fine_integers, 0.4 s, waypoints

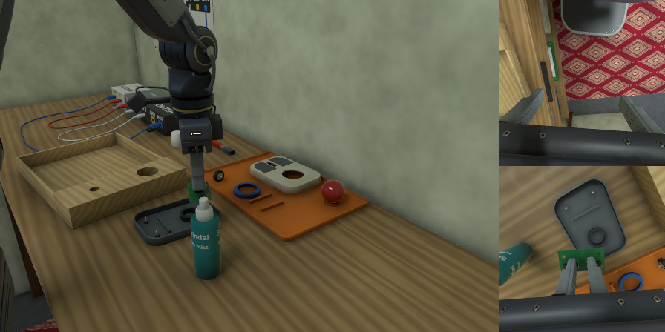R 168 -534 96, 0 -1 -100, 96 -27 0, 16. L 372 -64 264, 0 0 -100, 0 100 0, 110. Base. Camera -450 -335 419, 82 -39 -42, -44 -90 -1
16791,-53355,9594,25019,18959,-89,1571,37209,-6398,26367,-1,-31391,-42,11000,0,0,0

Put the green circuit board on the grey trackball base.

19413,-46453,6708,20893,23467,92,888,37192,-6405,26347,-1,-31405,-14,11000,-24,-26,11
